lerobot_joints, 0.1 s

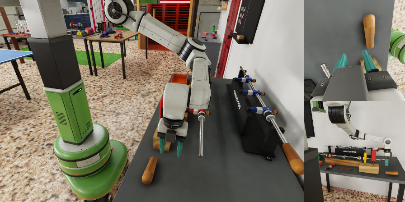R joints -5 66 98 90 -66 -80 2, 647 -344 903, 0 -4 -100, -100 0 0, 50. Torso joints 544. Base. Camera 693 -782 1366, -23 83 -50, 96 26 0
{"j1.pos": -4.7, "j2.pos": 65.8, "j3.pos": 98.5, "j4.pos": 89.5, "j5.pos": -65.7, "j6.pos": -79.6, "j7.pos": 1.7, "grip.pos": 53, "t1.pos": 544.1, "forward.pos": 0.0, "left.pos": 0.0, "turn_left.pos": 0.0}

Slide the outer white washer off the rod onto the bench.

{"j1.pos": -12.3, "j2.pos": 67.0, "j3.pos": 99.6, "j4.pos": 93.7, "j5.pos": -66.5, "j6.pos": -80.5, "j7.pos": 5.2, "grip.pos": 53, "t1.pos": 544.1, "forward.pos": 0.1, "left.pos": 0.2, "turn_left.pos": 0.0}
